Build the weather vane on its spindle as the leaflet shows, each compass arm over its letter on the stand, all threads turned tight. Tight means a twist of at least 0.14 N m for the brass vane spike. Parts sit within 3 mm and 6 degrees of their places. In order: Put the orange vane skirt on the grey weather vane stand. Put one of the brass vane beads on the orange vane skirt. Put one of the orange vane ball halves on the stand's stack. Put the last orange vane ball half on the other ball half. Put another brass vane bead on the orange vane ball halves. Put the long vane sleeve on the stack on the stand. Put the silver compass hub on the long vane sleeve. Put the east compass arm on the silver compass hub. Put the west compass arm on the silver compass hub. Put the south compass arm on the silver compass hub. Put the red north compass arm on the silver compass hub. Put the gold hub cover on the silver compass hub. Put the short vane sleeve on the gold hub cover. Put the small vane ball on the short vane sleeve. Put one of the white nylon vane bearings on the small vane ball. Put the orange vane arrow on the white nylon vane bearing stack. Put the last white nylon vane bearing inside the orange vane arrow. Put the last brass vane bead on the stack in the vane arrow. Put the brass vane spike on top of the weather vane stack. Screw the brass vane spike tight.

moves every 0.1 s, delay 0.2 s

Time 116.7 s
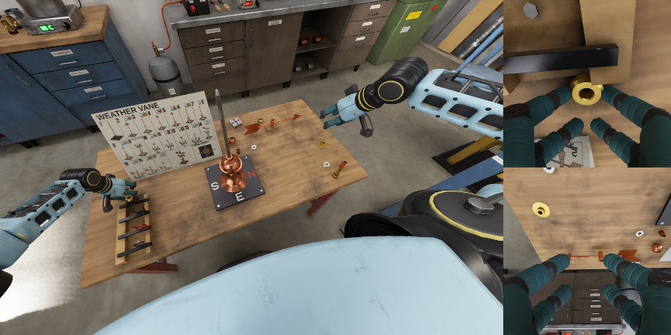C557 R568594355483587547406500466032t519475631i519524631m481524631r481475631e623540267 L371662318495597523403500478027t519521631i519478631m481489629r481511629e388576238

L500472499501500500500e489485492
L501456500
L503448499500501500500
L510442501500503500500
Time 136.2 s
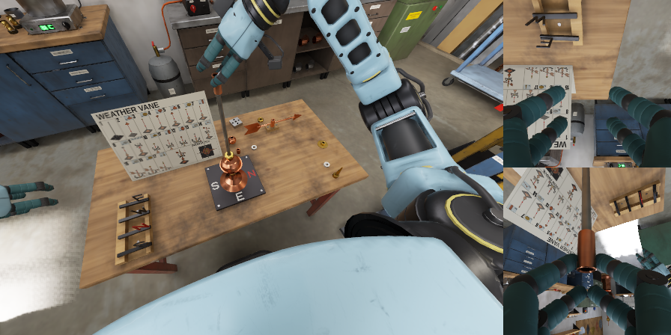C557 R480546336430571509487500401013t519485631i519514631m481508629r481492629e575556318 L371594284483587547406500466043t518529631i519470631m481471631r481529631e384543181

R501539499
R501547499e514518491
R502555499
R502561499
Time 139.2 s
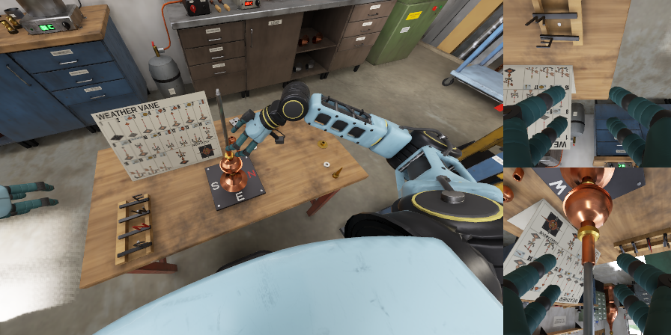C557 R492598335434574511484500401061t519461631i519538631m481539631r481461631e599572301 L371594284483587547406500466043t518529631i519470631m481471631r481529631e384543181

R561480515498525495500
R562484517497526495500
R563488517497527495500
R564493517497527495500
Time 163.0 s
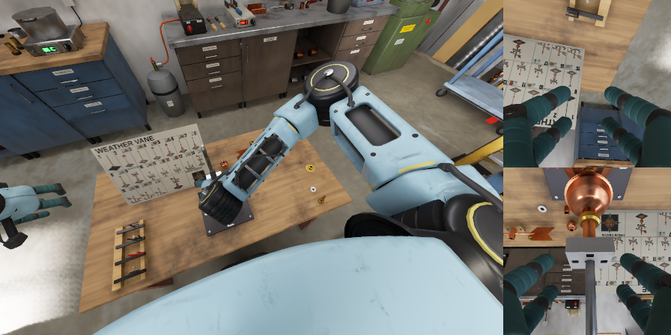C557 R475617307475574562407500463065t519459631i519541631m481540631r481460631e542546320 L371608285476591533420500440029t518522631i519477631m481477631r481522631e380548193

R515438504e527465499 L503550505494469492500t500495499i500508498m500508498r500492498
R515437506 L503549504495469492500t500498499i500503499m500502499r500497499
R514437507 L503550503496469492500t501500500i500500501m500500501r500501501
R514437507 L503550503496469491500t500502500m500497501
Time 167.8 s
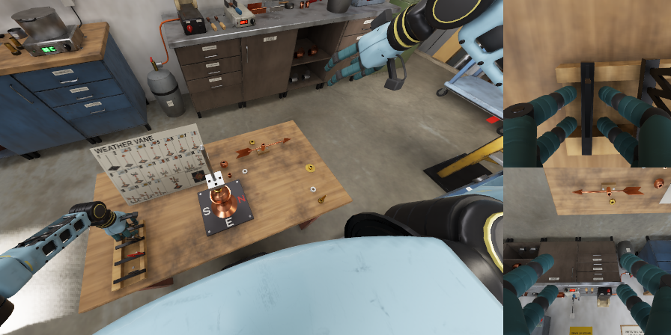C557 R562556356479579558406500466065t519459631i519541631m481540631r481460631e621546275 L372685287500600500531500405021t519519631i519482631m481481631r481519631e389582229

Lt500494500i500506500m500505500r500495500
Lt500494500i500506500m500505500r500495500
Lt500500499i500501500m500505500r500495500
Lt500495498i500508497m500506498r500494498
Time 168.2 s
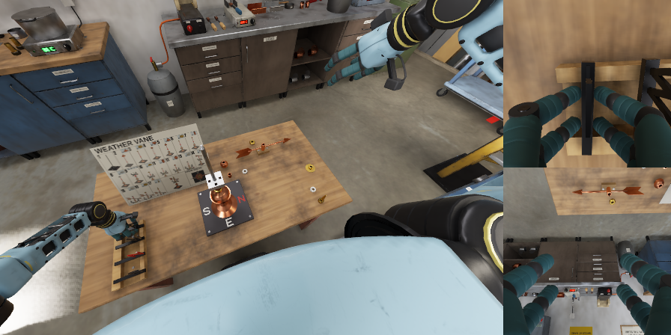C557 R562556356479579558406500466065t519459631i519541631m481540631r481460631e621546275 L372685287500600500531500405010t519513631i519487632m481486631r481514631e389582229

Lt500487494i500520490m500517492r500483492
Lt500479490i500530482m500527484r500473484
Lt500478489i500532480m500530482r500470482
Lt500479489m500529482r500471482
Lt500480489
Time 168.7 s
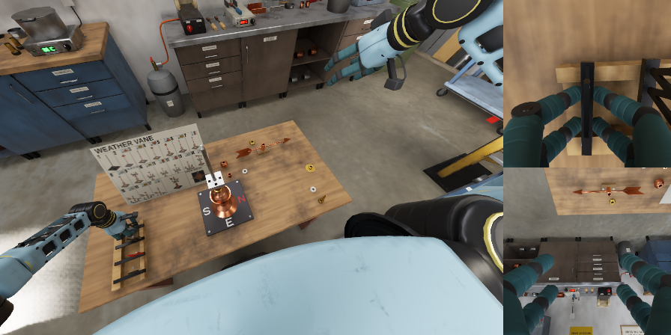C557 R562556356479579558406500466065t519459631i519541631m481540631r481460631e621546275 L372685287500600500531500405006t519511631i519489631m481489631r481511631e389582229

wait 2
L500485499
L501469499
R500499498 L501455500
L503451499500501500500
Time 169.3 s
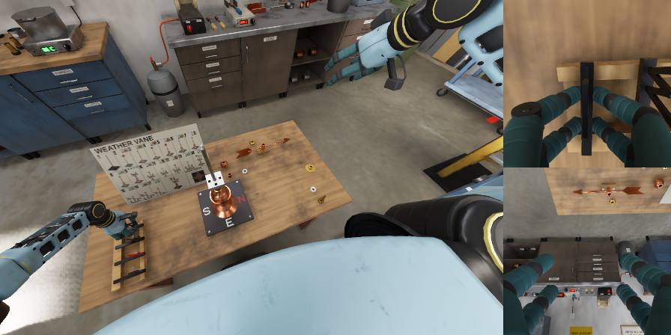C557 R562556356479579558406500466065t519459631i519541631m481540631r481460631e621546275 L372682287500600500531500405005t519510630i519489631m481489631r481511631e388582228

L513452499499505500500e486473486
L526456499499511500500e489477487
L541463498499516499500e492482490
L552469498499520499500
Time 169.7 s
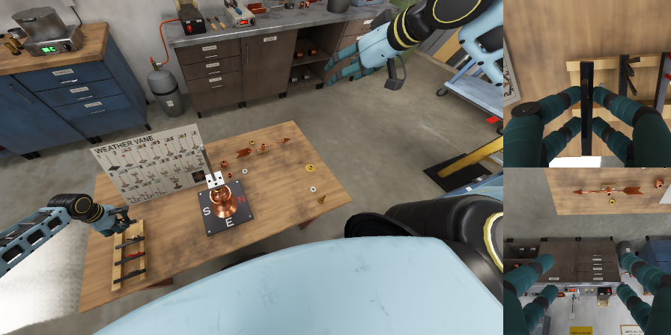C557 R562555356479579558406500466065t519459631i519541631m481540631r481460631e621546275 L375666287499600501528501404005t519510630i519489631m481489631r481511631e382573222

L558472498499523499500
L560473498500524499500
L559474498500523499500
L559474497499523499500
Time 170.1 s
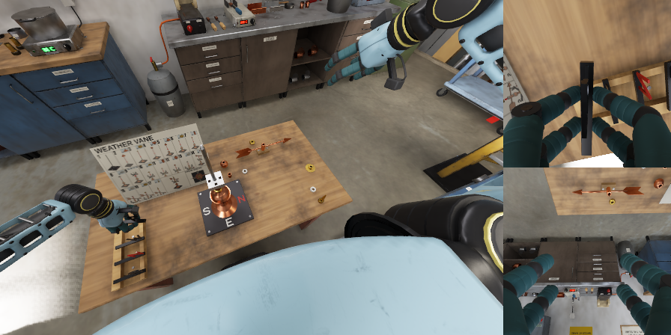C557 R562555356479579558406500466065t519459631i519541631m481540631r481460631e621546275 L393654287499600500503500400005t519510630i519489631m481489631r481511631e380567218

L559474497499523500500
L560474498499523500500
L560474498500523499500
L560474498500523499500
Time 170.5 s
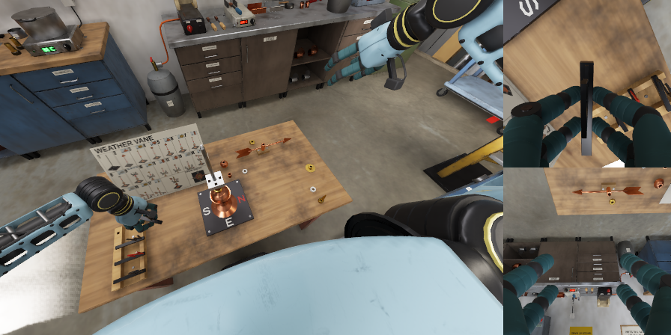C557 R562555356479579558406500466065t519459631i519541631m481540631r481460631e621546275 L414645286499600500475500403005t519510630i519489631m481489631r481511631e380567221

L559474497500523499500e510503532
L559474497499523500500t500481491e512504536
L558474497499523500500
L558475497499522499500
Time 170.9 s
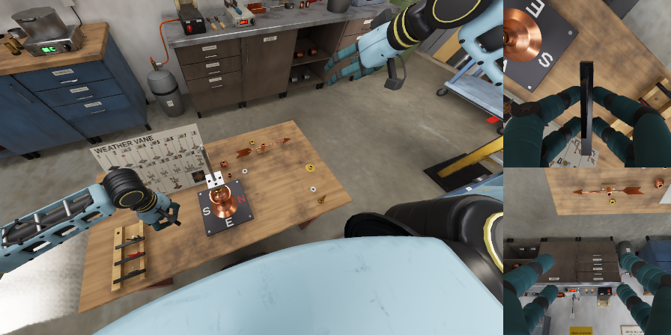C557 R562556356479579558406500466065t519459631i519541631m481540631r481460631e621546275 L435636286500600501449500414005t519510630i519489631m481489631r481511631e382569229

L558475497500522499500
L558475496500522499500
L559475496500522500500
L556476500500522500500
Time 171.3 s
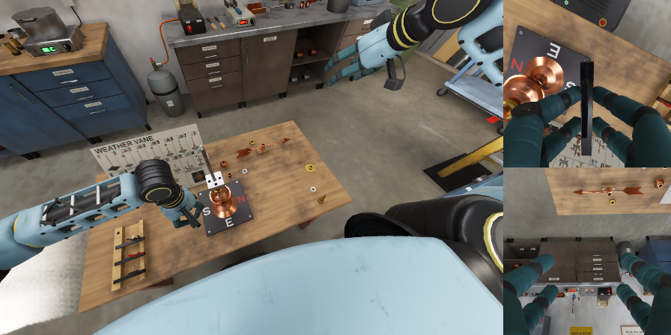C557 R562556356479579558406500466065t519459631i519541631m481540631r481460631e621546275 L456627285500600500427500432005t519511631i519489631m481489631r481511631e389571244

L546481514500522499500
L531488529500521499500
L514496534500515499500
L500501531501509499500
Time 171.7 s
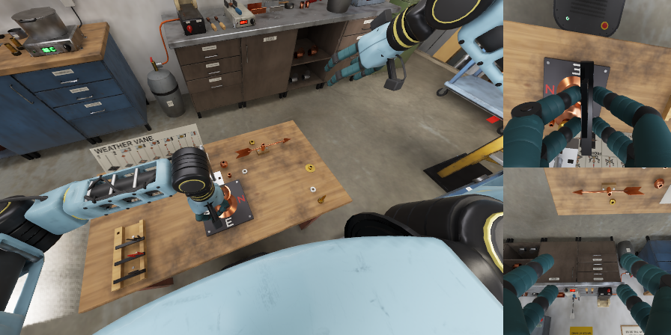C557 R561556356479579558406500466065t519459631i519541631m481540631r481460631e621546275 L475619288499600500411499454005t519511631i519489631m481489631r481511631e402572260

L495502519
hold
hold
hold
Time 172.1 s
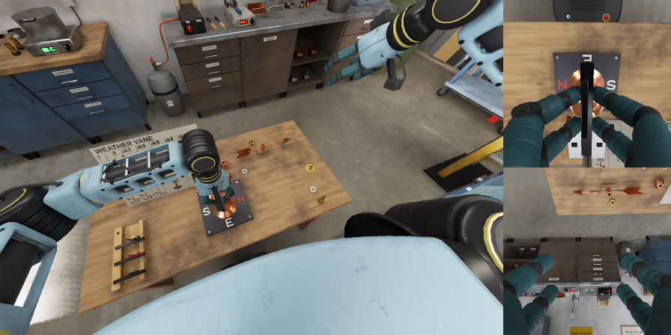C557 R561556356479579558406500466065t519459631i519541631m481540631r481460631e621546274 L476619298500600500407500465005t519511631i519489631m481489631r481511631e407570264

hold
L499500499
L499501500
L499503501
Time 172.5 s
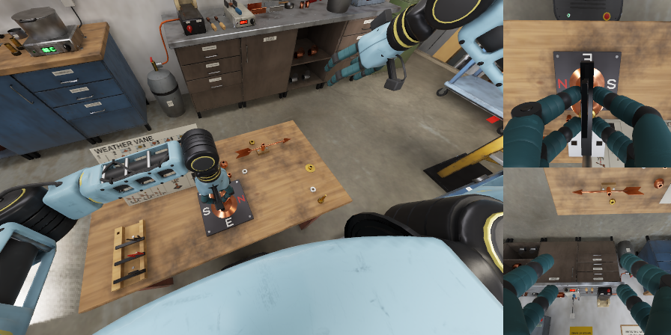C557 R561556356479579558406500466065t519459631i519541631m481540631r481460631e621546275 L476619298500600500407500464005t519511631i519489631m481489631r481511631e407570265

L500505500499500500500
L500505499
L500505499
L499505499
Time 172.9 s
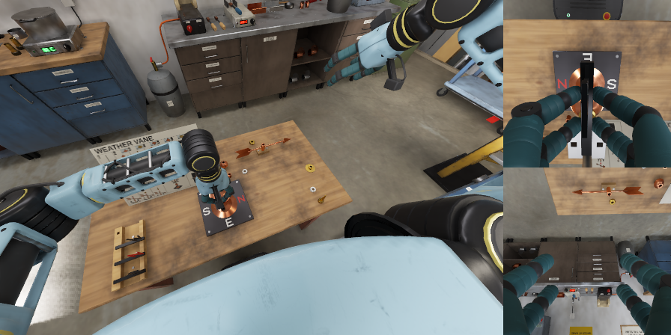C557 R561556356479579558406500466065t519459631i519541631m481540631r481460631e621546275 L476621298500600499407500464005t519511631i519489631m481489631r481511631e408570265

L499506499e499499500
L499506498501500500500
L499505498
L500505499
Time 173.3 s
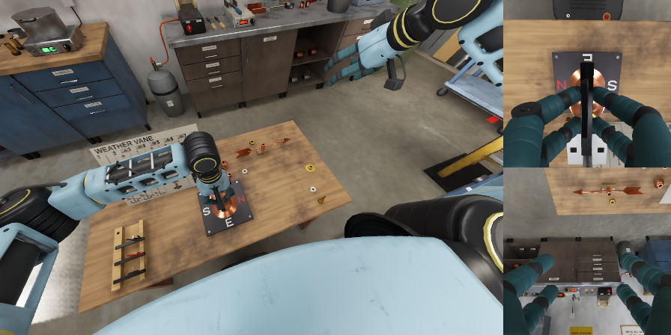C557 R561556356479579558406500466065t519459631i519541631m481540631r481460631e621546275 L476623298500600499407500464005t519511631i519489631m481489631r481511631e408571264

L500505499
L500505499t500486494i500525486m500523487r500478488
Lt500495498i500509496m500508496r500492496
Lt500501500i500499500m500499500r500501500
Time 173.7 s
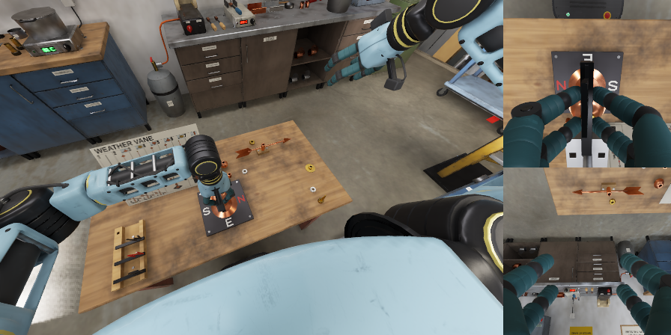C557 R561556356479579558406500466065t519459631i519541631m481540631r481460631e621546275 L476625298500600500407500464006t519511631i519489631m481489631r481511631e408571264

L499500498t500503500i500497500m500497500r500503500
Lt500505500i500495500m500495500r500505500
Lt500506500i500493499m500493500r500506500
Li500495499m500495500
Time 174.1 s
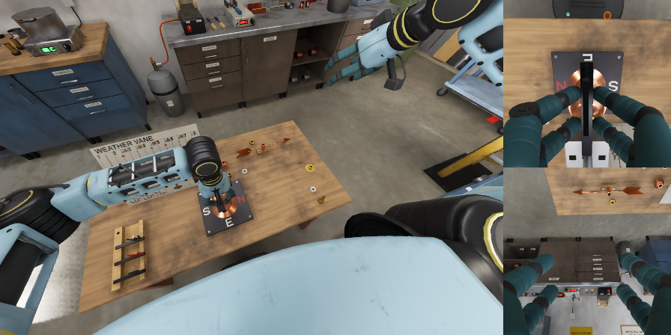C557 R561556356479579558406500466065t519459631i519541631m481540631r481460631e621546275 L476625298500600500407500464011t519513631i519486632m481486631r481514631e408571264

Lr500503500
hold
hold
L500485499i500501500
L500470499
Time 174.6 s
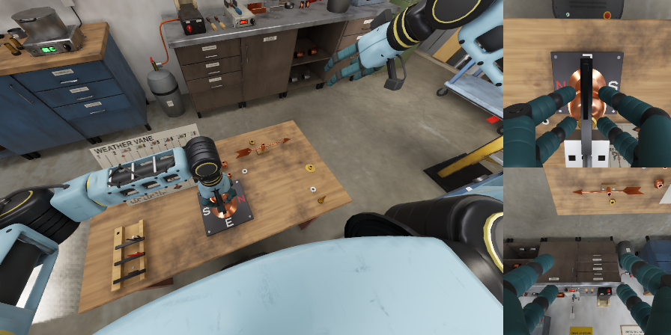C557 R561556356479579558406500466065t519459631i519541631m481540631r481460631e621546275 L476625298500600500407500464022t519519631i519481631m481481631r481519631e408571264

L500457499
L496453498500499500500
L484459491500494500500
L469468485500487500500
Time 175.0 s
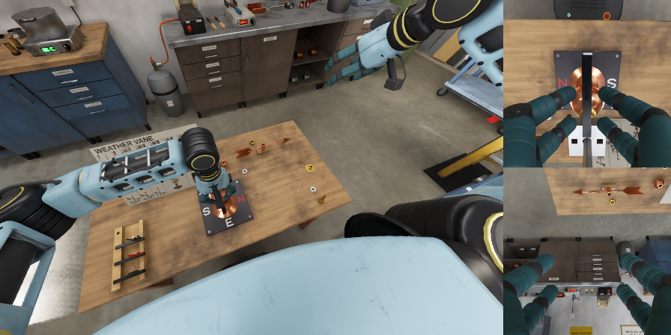C557 R561556356479579558406500466065t519459631i519541631m481540631r481460631e621546275 L476617298500600500407500464021t519519631i519482631m481481631r481519631e407568265

L454482479500481500500
L445494476499477500500
L441505476499476500500
L441512479499475501500
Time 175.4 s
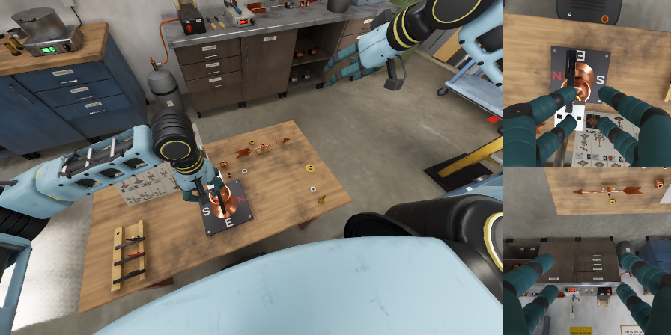C557 R561556356479579558406500466065t519459631i519541631m481540631r481460631e620546274 L467605294500600501412501453021t519519631i519482631m481481631r481519631e399564260

L443519482499475501500e468496447
L444525484499475501500
L445530487499475500500
L446533489500475500500
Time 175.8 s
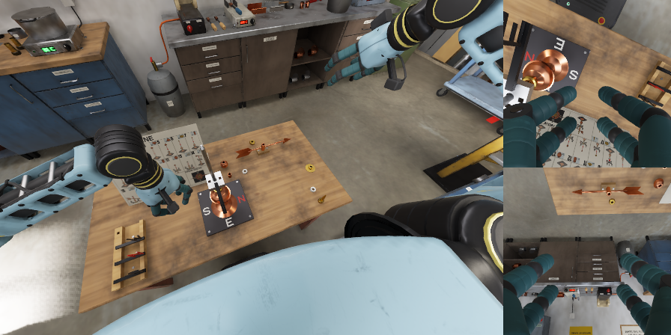C557 R562556356479579558406500466065t519459631i519541631m481540631r481460631e621546275 L447608287500600501430501429021t519519631i519482631m481481631r481519631e386564242

L448535490500476501500
L449535490500476501500
L449536491500476501500
L449536491500476501500
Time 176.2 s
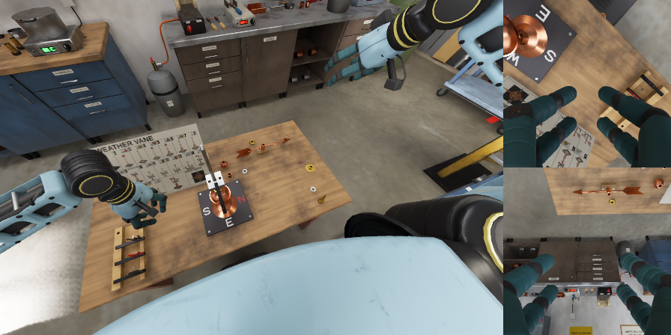C557 R562556356479579558406500466065t519459631i519541631m481540631r481460631e621546275 L428620283501600500455500411021t519519631i519482631m481481631r481519631e379563224

L449536491500477501500
L450536490500477501500
L450536490501476501500
L450537491501476501500
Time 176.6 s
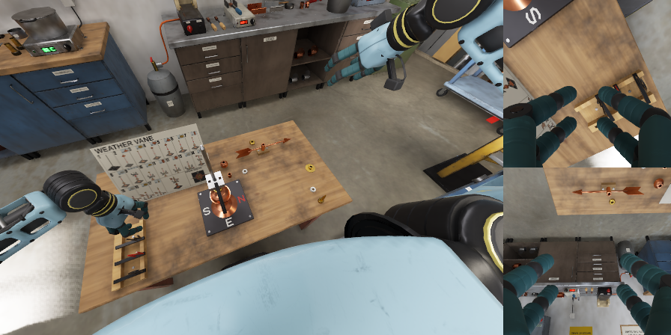C557 R562556356479579558406500466065t519459631i519541631m481540631r481460631e621546275 L410633281501600499483500401021t519519631i519482631m481481631r481519631e378562213

L451538491501476501500
L454540492501477500500
L460544493501480500500
L468548494500484501500
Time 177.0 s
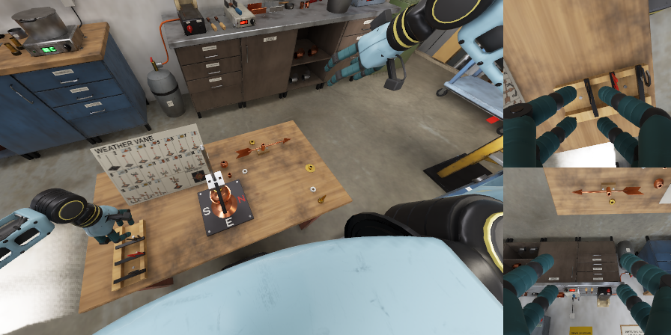C557 R562556356479579558406500466065t519459631i519541631m481540631r481460631e621546275 L392647278500600500513500401021t519519631i519482631m481481631r481519631e378562208

L480545495500490501500e504516513
L491537497
L498521499
L501509499
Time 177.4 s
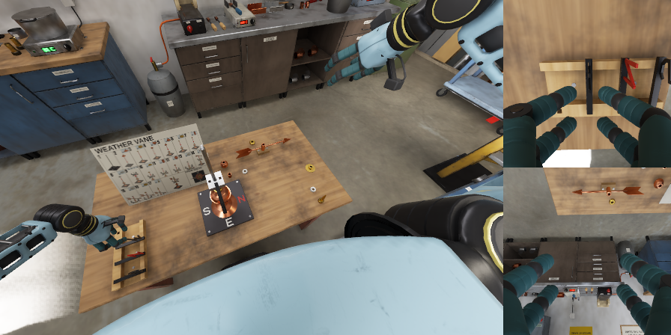C557 R562556356479579558406500466065t519459631i519541631m481540631r481460631e621546275 L379663275501600499534499406021t519519631i519482631m481481631r481519631e380567211

hold
L501500500
hold
hold
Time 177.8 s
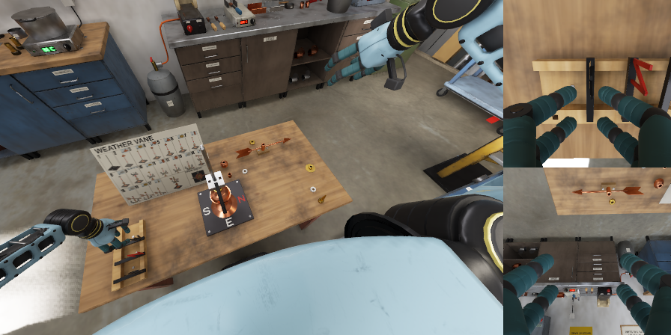C557 R562555356479579558406500466065t519459631i519541631m481540631r481460631e621546275 L379669275500600500535500406021t519519631i519482631m481481631r481519631e380569213

hold
hold
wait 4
L499514498500499500500
L498528495
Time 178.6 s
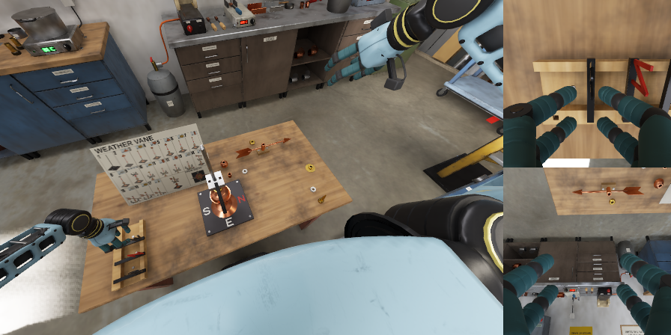C557 R562555356479579558406500466065t519459631i519541631m481540631r481460631e621546275 L379669275500600500535500406021t519519631i519482631m481481631r481519631e380569213

L497536494
L497534494
L498528496
L500520497
